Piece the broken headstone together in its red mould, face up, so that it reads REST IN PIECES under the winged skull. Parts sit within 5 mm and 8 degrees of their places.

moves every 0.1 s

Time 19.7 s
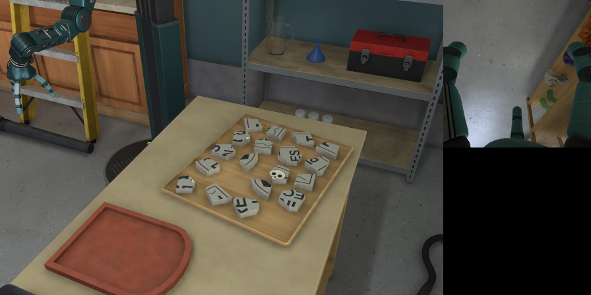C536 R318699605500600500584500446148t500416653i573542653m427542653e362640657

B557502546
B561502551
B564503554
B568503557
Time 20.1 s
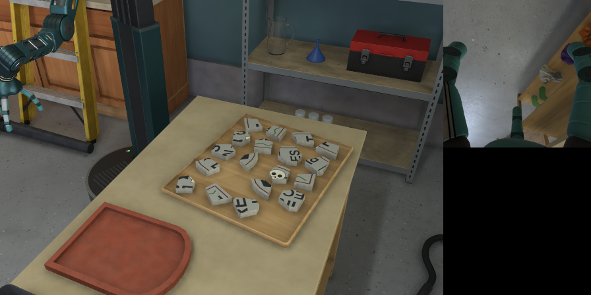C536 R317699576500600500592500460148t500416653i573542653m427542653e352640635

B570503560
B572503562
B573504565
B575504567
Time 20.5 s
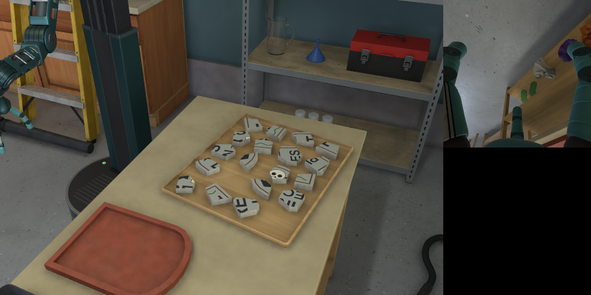C536 R321699543500600500597500478148t500416653i573542653m427542653e345640608

R502500499 B576504567
B576504567
B576505568
B576505568
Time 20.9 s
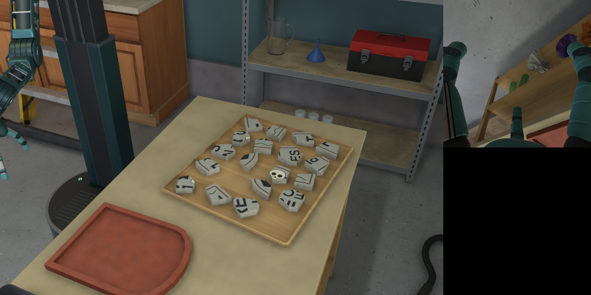C536 R333699510500600500600500497148t500416653i573542653m427542653e343640578

B574505566
B573505564
B571504562
B569504559
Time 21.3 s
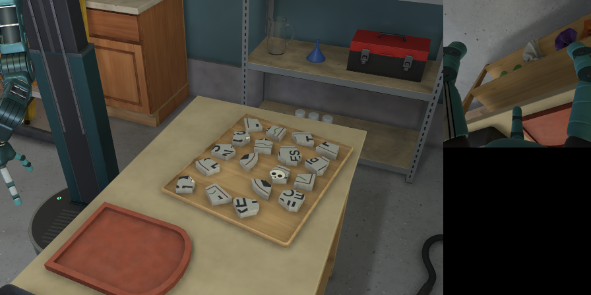C536 R350699481500600500599500516148t500416653i573542653m427542653e347640550

R500499501 B567504558
B563504555
B559503550
B555503546
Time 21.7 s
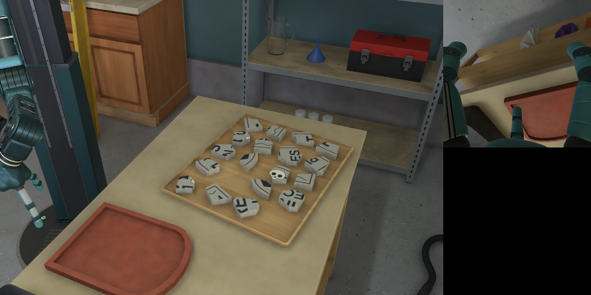C536 R369699459500600500595500532148t500416653i573542653m427542653e355640526

B551503543
B546502540
B541502533
B536502529
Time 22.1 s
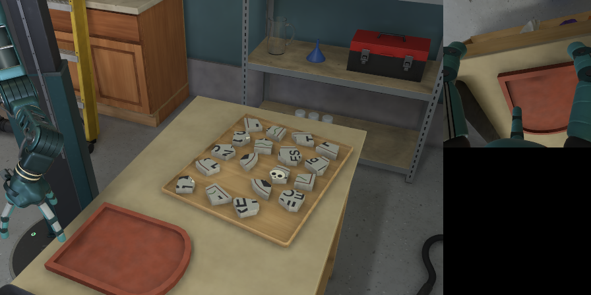C536 R385699445500600500590500543148t500416653i573542653m427542653e363640509

R499499501 B531501524
B525501518
B519501513
R499499501 B514501510
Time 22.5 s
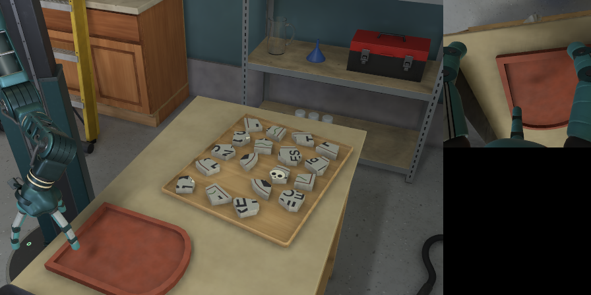C536 R393699438500600500588500548148t500416653i573542653m427542653e369640500

B508501505
B503500503
B500500508
B499500519
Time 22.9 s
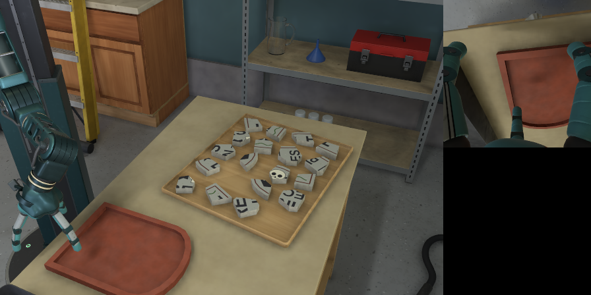C536 R395699438500600500587500549148t500416653i573542653m427542653e370640499

R501500501 B500500531
B500500541
B500500548
B500500556
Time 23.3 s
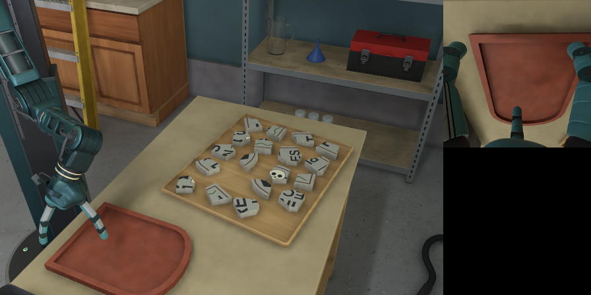C536 R410699446500600500580500559148t500416653i573542653m427542653e376640503

B500500564
R500499501 B500501569
R501500501 B499501574
B499501579
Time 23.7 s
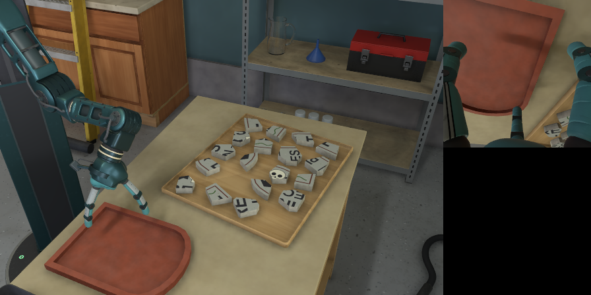C536 R432699464500600500567500575148t500416653i573542653m427542653e387640512

B499501582
B500501584
B500501583
B499501583
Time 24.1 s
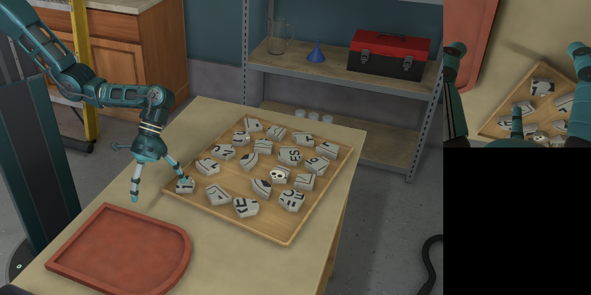C536 R453699491500600500546500589148t500416653i573542653m427542653e398640527

B499501580
B499501578
B499501572
B499501566
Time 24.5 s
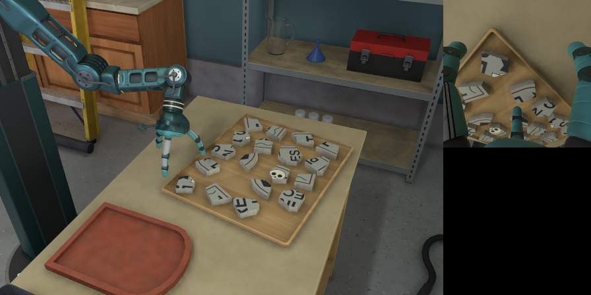C536 R465699519500600500526500597148t500416653i573542653m427542653e404640542

B499501560
B499501552
R499500499 B499501542
B500501533
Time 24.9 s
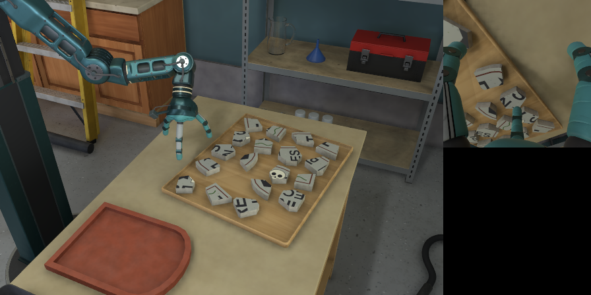C536 R470699538500600500512500599148t500416653i573542653m427542653e406640553

B500501523
R500500499 B499501513
R500500498
hold
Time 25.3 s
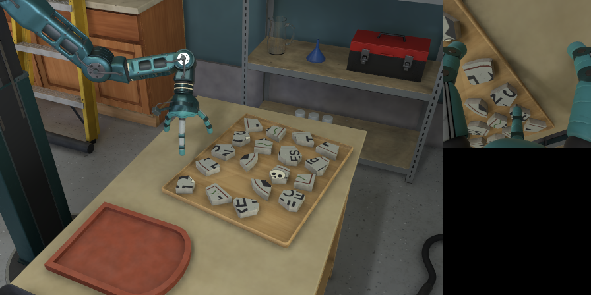C536 R471699543500600500508500600148t500416653i573542653m427542653e406641557

hold
hold
hold
R498513496500499500500 B500500500
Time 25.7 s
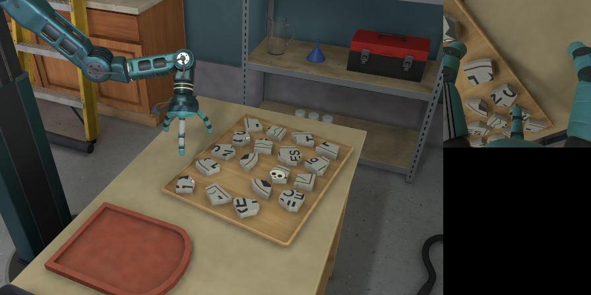C536 R471699543500600500508500600148t500416653i573542653m427542653e406641557

R496526491500498500500
R494532489500498500500
R496530490500498499500
R497526494
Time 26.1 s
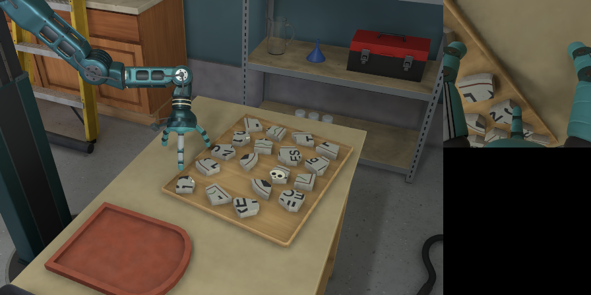C536 R469712538500600500505500600148t500416653i573542653m427542653e405642555

R499520498
R500513500500500500500
R500510500
R498505500
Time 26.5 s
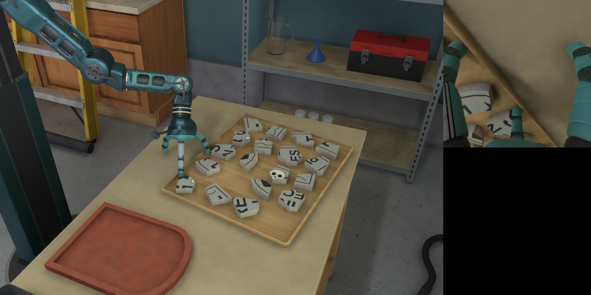C536 R468718538500600500505500600148t500416653i573542653m427542653e406641555

R494502500
R489500501500499500500
R485500502
R477500503500498501500
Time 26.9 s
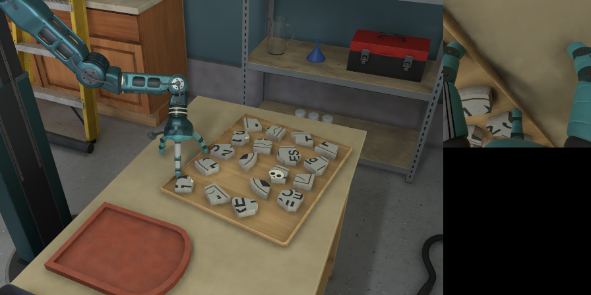C536 R465718538501600500504500600148t500415652i573542653m423544651e402644555

R471500504500498501500
R466501505500497501500m506497503
R463501505500497501500m509495504
R460503505500497502500m511494505
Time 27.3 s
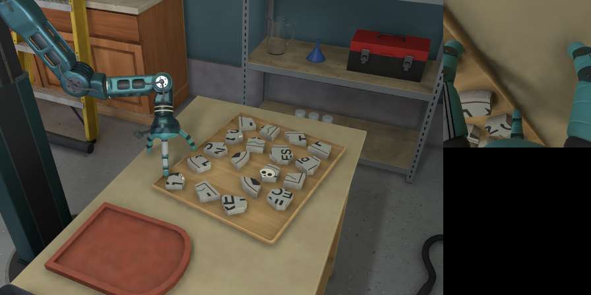C536 R454716540502600499500501600148t500411650i573542653m424544651e389652555

R458504505500498503500t500504502m511494505
R458505506501498502500t500508503m503498501
R462503505502498501500t500504502m498501500
R462501504501497501500t500501500m497502499
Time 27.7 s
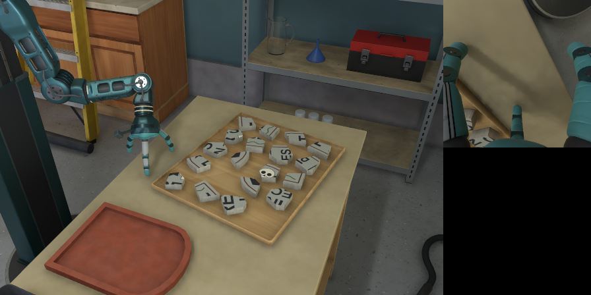C536 R437718542500600500496500600148t500417653i573542653m429541653e372658555

R462500504500497501500t500499500
R463499504500497500500t500499499
R465500504
R467500504500498500500
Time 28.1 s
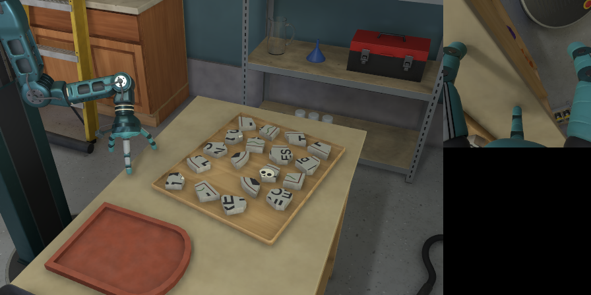C536 R421718544501600500493500600148t500416652i573542653m428542653e356660554

R469500504500497501500m499500499
R472500503500497501500
R475501503
R479500502501498500500
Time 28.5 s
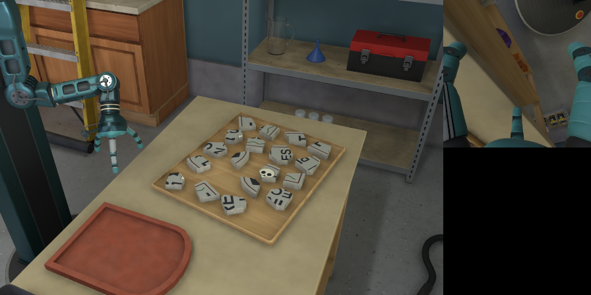C536 R410718545500600500489500599148t500416652i573542653m427542652e344660552

R482500502
R488500502500499500500
R493501501
R497500500
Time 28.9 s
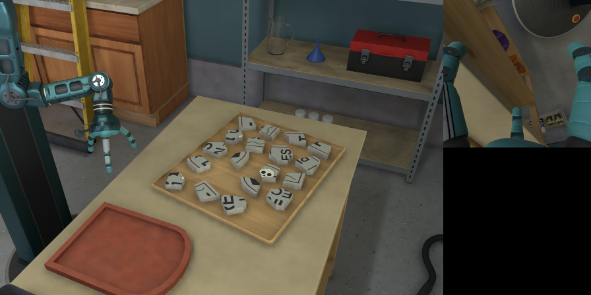C536 R405718546500600500488500599148t500416652i573542653m427542652e339660551

hold
hold
hold
R500483500t500506500i495497500m506497500
R504466500500503500500t500512500i491495500m510494500
